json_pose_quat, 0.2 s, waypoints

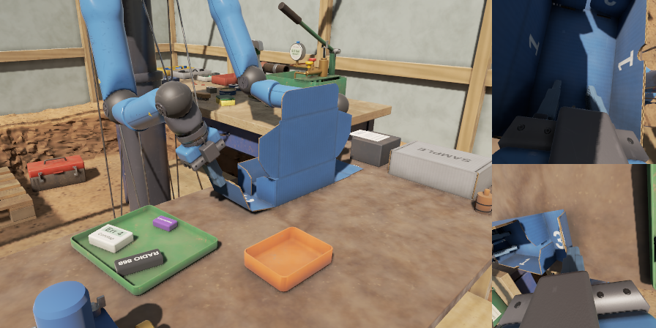R 487 -200 84, 12 41 -90, -13 -89 -43, 0. L 529 95 21, -8 -59 -80, -99 15 0, 45. Base. Camera 1080 -768 440, -62 70 -36, 75 66 0
{"right": {"position": [0.487, -0.200, 0.084], "rotation": [0.217, -0.972, 0.076, -0.044], "gripper": 0.000}, "left": {"position": [0.529, 0.095, 0.021], "rotation": [0.236, 0.620, -0.719, 0.206], "gripper": 0.045}, "base": [0.000, 0.000, 0.000]}

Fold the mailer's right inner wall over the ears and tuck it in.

{"right": {"position": [0.490, -0.175, 0.105], "rotation": [0.244, -0.959, 0.092, -0.110], "gripper": 0.038}, "left": {"position": [0.528, 0.093, 0.013], "rotation": [0.244, 0.619, -0.717, 0.209], "gripper": 0.046}, "base": [0.000, 0.000, -0.001]}
